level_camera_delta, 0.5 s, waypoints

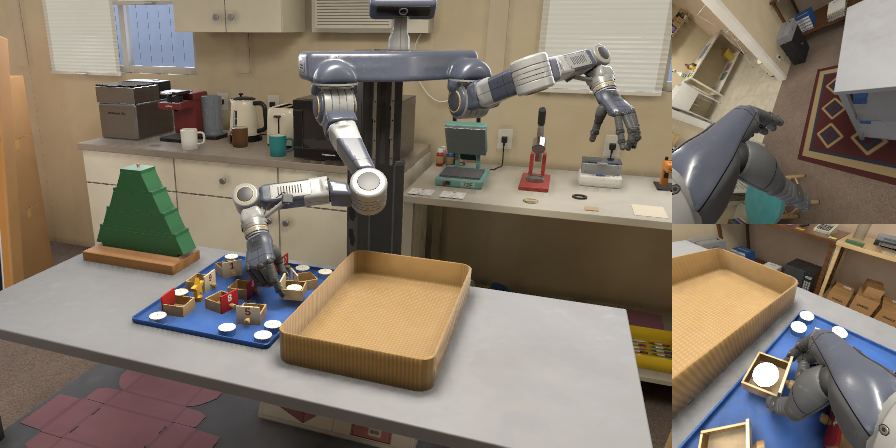R -121 584 1284, 47 88 -5, -11 0 -99, 30, tips 15 15 124, 13 77 125, 6 44 66, -10 40 59, -21 39 54. L 736 293 1588, 0 100 0, -32 0 95, 96, tips 15 12 123, 21 -106 124, 4 -106 125, -13 -107 122, -28 -104 102. Base. Camera 629, 0 32 95, 100 0 0

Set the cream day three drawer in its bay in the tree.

R459452565500527497485t503535490i506466489m500501496r500502497l500501498 L500500500500500500500 B500500500
